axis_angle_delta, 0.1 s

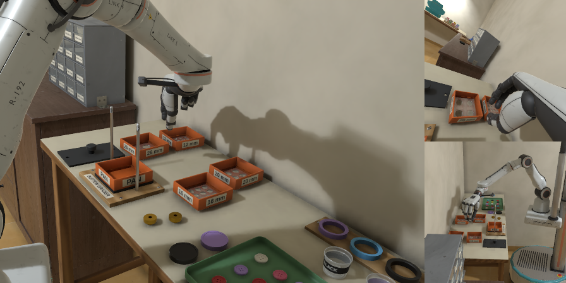R 544 558 929, 4 32 -94, 22 92 33, 21, tips 21 45 176, 34 88 178, 9 88 178, -14 57 94, -30 56 84. Base. Camera 179 -520 1331, 40 84 -38, 92 -39 9

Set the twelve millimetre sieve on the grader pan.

position: 3.6 2.4 -1.1; rotation: 0.43 -0.07 0.90 8.9; gripper: 2.1; thumb: 0.0 0.0 0.0; index: 0.0 0.0 0.0; ring: 0.0 0.0 0.0; little: 0.0 0.0 -0.1
